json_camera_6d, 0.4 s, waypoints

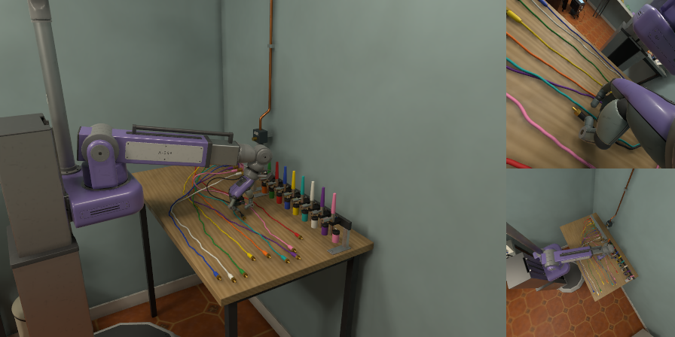R -42 164 1538, 9 90 42, -89 26 -38, 6, tips 17 30 104, 18 66 105, 6 36 87, -9 31 78, -18 32 70. Base. Camera 742, 0 -93 -36
{"arm": {"position": [-0.042, 0.164, 1.538], "rotation": [0.454, 0.337, -0.825, -0.887, 0.262, -0.381], "gripper": 0.006, "thumb": [0.017, 0.030, 0.104], "index": [0.018, 0.066, 0.105], "middle": [0.006, 0.036, 0.087], "ring": [-0.009, 0.031, 0.078], "little": [-0.018, 0.032, 0.070]}, "base": [0.000, 0.000, 0.000]}

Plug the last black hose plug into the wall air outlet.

{"arm": {"position": [-0.041, 0.189, 1.552], "rotation": [0.445, 0.386, -0.808, -0.893, 0.254, -0.371], "gripper": 0.006, "thumb": [0.017, 0.030, 0.104], "index": [0.018, 0.066, 0.105], "middle": [0.007, 0.036, 0.087], "ring": [-0.009, 0.031, 0.078], "little": [-0.018, 0.032, 0.071]}, "base": [0.000, 0.000, 0.000]}
